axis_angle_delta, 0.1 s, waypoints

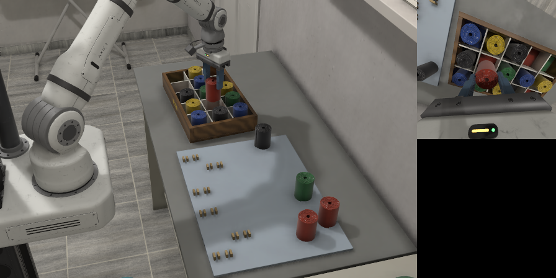R 542 362 923, 0 0 -100, -47 88 0, 49. Base. Camera 178 -1071 1804, 19 78 -60, 97 -24 -1

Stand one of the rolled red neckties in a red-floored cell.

position: -0.1 0.2 -1.0; rotation: 0.14 0.33 0.93 0.7; gripper: 4.7
